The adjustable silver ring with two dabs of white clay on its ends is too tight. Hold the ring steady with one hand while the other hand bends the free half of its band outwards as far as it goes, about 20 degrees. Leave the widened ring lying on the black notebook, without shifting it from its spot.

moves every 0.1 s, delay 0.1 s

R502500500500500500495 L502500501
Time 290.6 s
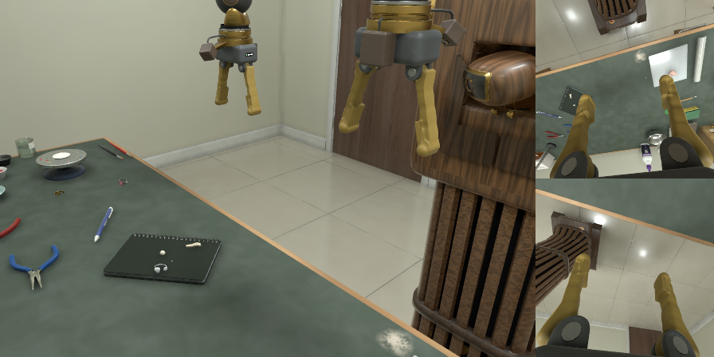C524 R486555467500600499435501576100e541444467 L538540371500600500564500423100e606476337

R500499500500498500500 L500499502503496500500
R499498497499495500490 L497499504508490499500
R497497493498492501500 L494499506512485498500
R496497490497491501495 L491499507515482497500
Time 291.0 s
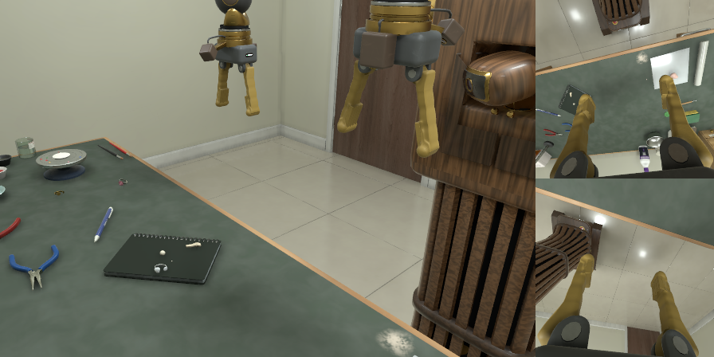C524 R486555467500600499433501575090e541444467 L537540372501600504568503427100e606476337

R495497488497491501500 L489498508516481497500
R494496488497491501495 L488498509517481497500
R493496486497490501500 L487498509517481497500
R492495485497490500495 L486498509516481497500
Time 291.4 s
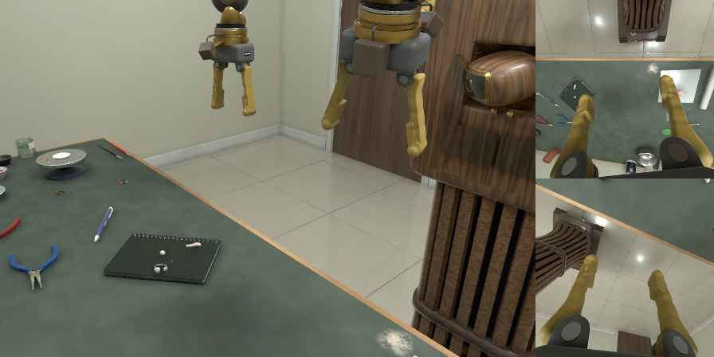C524 R484554462500600496426503567080e540444469 L533540374502598522582511444100e605481335

R492495483497490500500 L484498510516481497500
R491495482497490500495 L482497511516481497500
R491495480497491501500 L481498511516481497500
R489495479497490501495 L480497511516481497500
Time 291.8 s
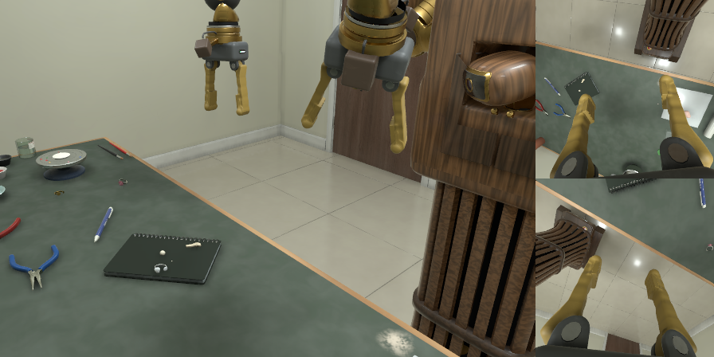C524 R481553457500600493419505558070e539445470 L527539377499592539592516465100e603486334

R488495478497490501500 L479498512516481497500
R488494477497490501495 L477497513516481497500
R488494477497491501500 L476497513516481497500
R488493476497491501495 L476497513516480498500
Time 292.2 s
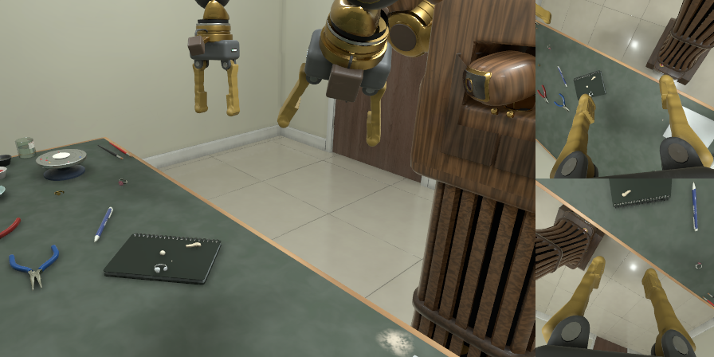C524 R477551449500599490413505549060e536446470 L520539380492584554598517489100e601491334

R488494476497491500500 L476497512516480498500
R487494476497490501495 L476497512516480498500
R488494476497490501500 L476496512516481497500
R488494476497490501495 L476496512516481497500e486529510
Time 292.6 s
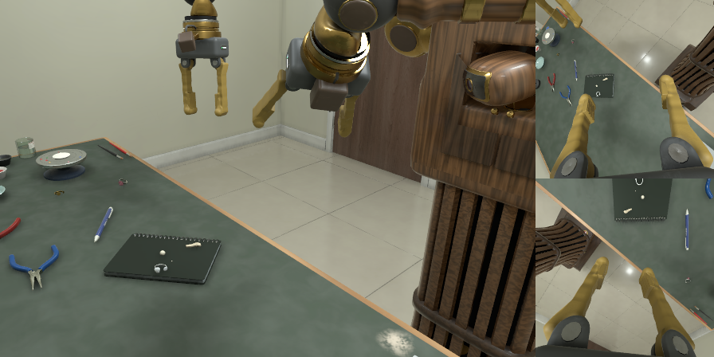C524 R472550441501599487408506539050e534448468 L511538384481573565598514513100e599496335

R488493476497490501500 L476496512516481497500
R488493476497490501495 L475497512516481497500
R488494476497490500500 L475497512516481497500
R488494476496491500495 L475496512516480498500e487530511
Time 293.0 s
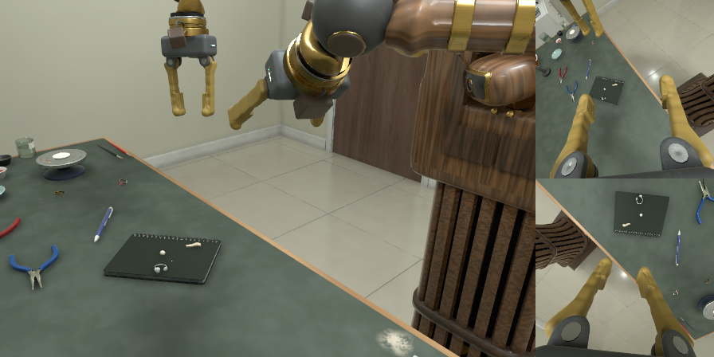C524 R468548433502599484404507529040e531451467 L502537387470562572594505535100e597502335

R488494476496491500500 L476496511516480498500e487527511
R488493476496491501495 L476496511516480498500e489527511
R488494476497490501500 L475495511516481497500e488521514
R489494476497490501495 L475496511516481497500e488519515
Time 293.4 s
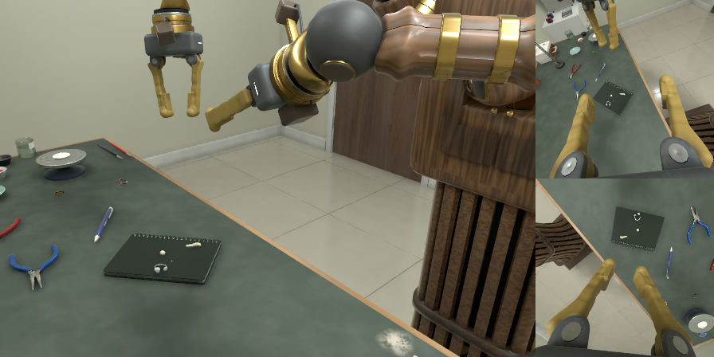C524 R464546425504598481402508518031e527455465 L494536391455550574584495554100e595508336

R489494476497490501500 L475496511516481497500e488519517
R489494476497491501500 L475496511516480498500e487524517
R490494476497491501500 L476495510516480498500e487521517
R490494476497491501500 L477495510516480498500e488518517
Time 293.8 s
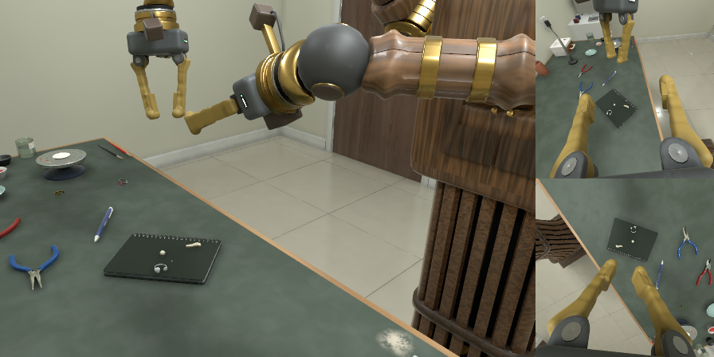C524 R459544417506597478401507507026e523459462 L485535394441539571570481568100e593512338

R491495477497490501500 L477495509516480497500
R492495478497490501500 L479495509516480497500
R493495480497490501500 L480495509516481497500
R494496481497490500500 L482495508516481498500
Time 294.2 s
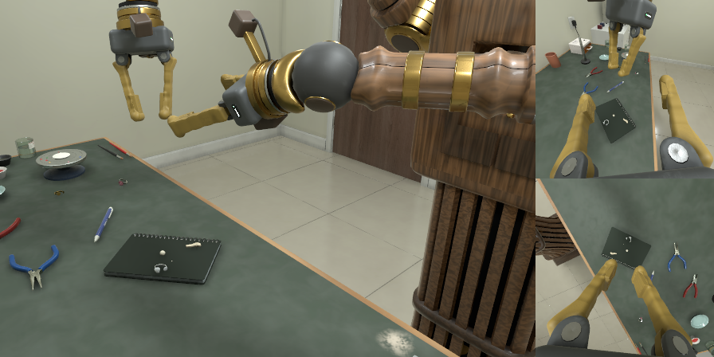C524 R456543409508597476400507496026e520465458 L477534396428529563553465577100e591514341

R495496482497491500500 L483495507516481498500
R496497483497491501500 L485495508516481498500
R497497485497491501500 L487495508515482498500
R499497486497491501500 L488495508514483498500
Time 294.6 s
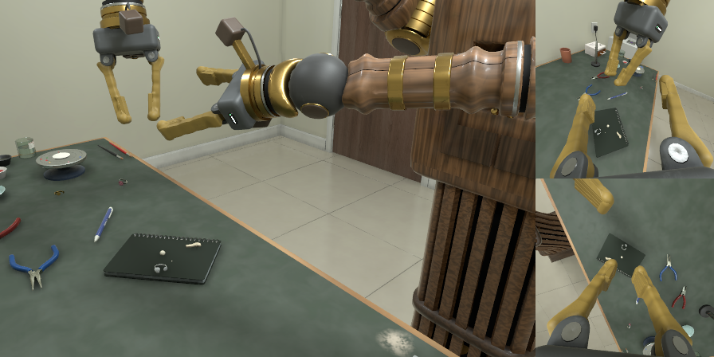C524 R453542402510596474401506485026e516471455 L470534398417521551536449578100e589512345

R501498488497493500500 L490495507511487498500
R503499490 L491495507
R504500492 L493495507503496500500
R505500493500500500500 L495496506
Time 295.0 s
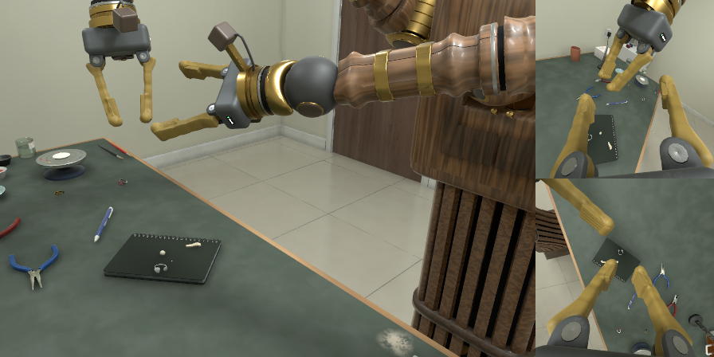C524 R451541397512595473403506478026e514477452 L466533399411517542524439576100e586507350

L497496505
R507501499
hold
hold
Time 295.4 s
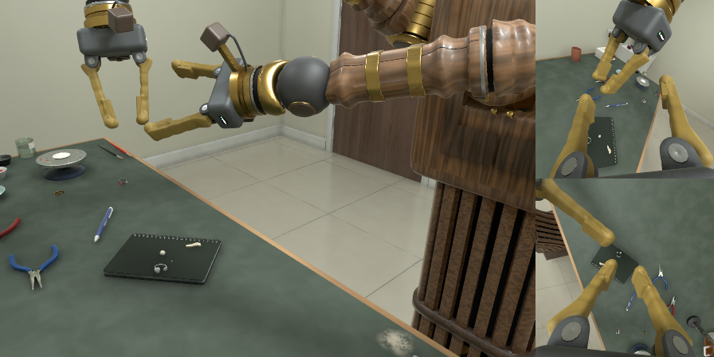C524 R451541395512595473403506478026e514480449 L463534400410517541523439576100e585508353

hold
R507501504
hold
hold
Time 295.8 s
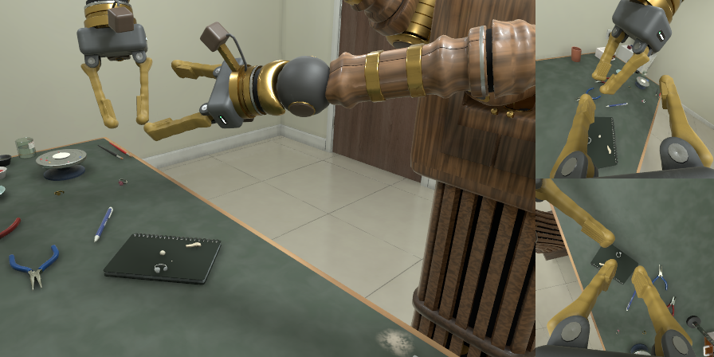C524 R451541395512595473403506478026e514480449 L463533400410517541523439576100e585508353

hold
hold
hold
R509501505 L505495504
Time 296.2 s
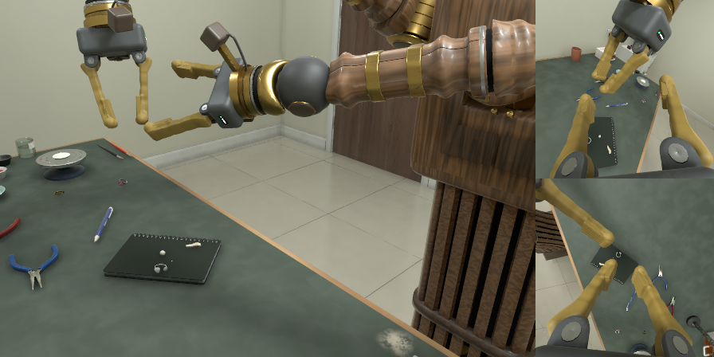C524 R451541395512595473403506478026e514480449 L463533400410517541523439576100e585508353

hold
hold
hold
hold
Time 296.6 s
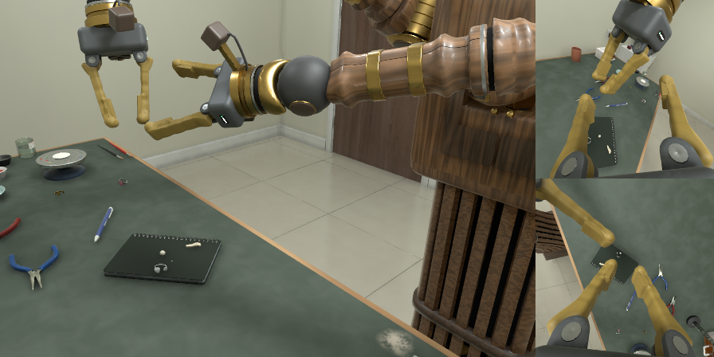C524 R451541395512595473403506478026e514479449 L463533400410517541523439576100e585507353

L503496503
R508504504e493532488 L504499503e497521506
R507509504e493537488 L504504503e497525506
R507515504e493543488 L504511504e497531505
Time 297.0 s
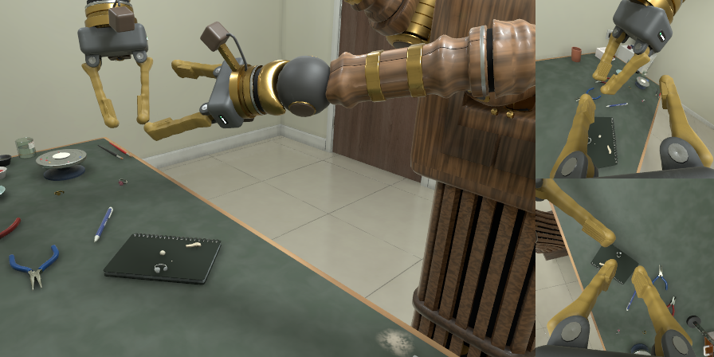C524 R451541395512595473403506478026e514479449 L463534400410517541523439576100e585508353

R507522504e493548488 L504517503e497538506
R507528504e493551489 L504524503e497544506
R507530504e493552489 L503525503e497545506
R507527504e493551490 L503523503e497542507
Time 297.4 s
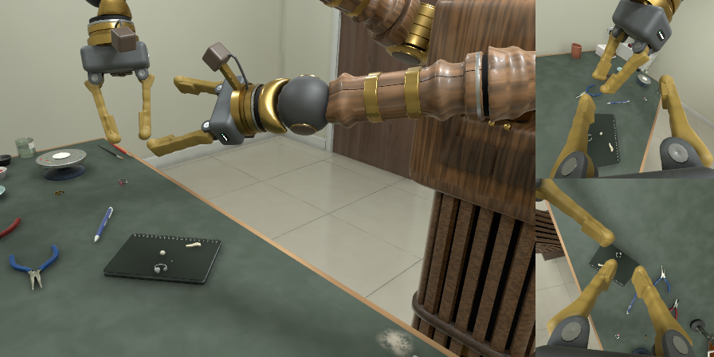C524 R451548395512595473403506478026e514485449 L464541400410517541523439576100e585514353

R506525504e493551490 L503521503e497540507
R506521504e494549489 L504518503e497536507
R506520503e494548489 L504517502e497534507
R506519503e494547489 L503516502e497533507
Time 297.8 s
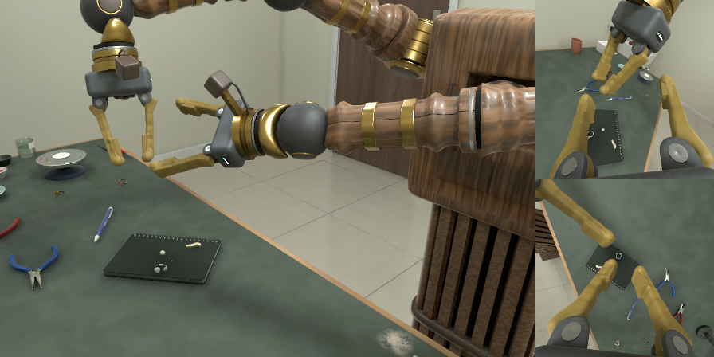C524 R451557395512595473403506478026e513493449 L464549400410517541523439576100e585523353

R507519503e494547489 L503516502e497532507
R506520504e494548490 L503518502e497534507
R506520504e494548489 L503518502e497533507
R506520503e494548489 L503518501e497533507
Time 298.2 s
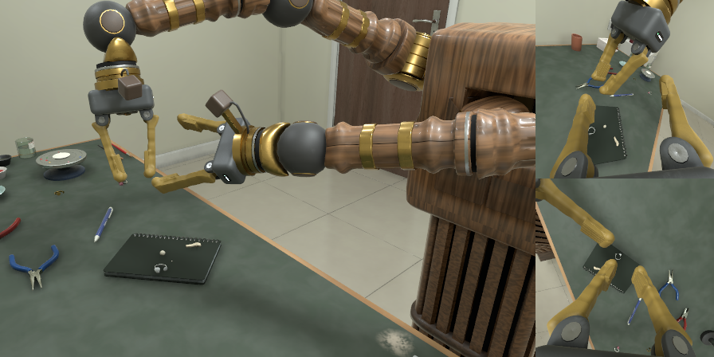C524 R451563395512595473403506478026e513499449 L464555400410517541523439576100e585530353

R506520504e494547489 L502518501e496532508
R506522503e495548490 L502519501e496534507
R506521504e494548490 L503519502e496533508
R506522503e494548490 L503520502e497534507
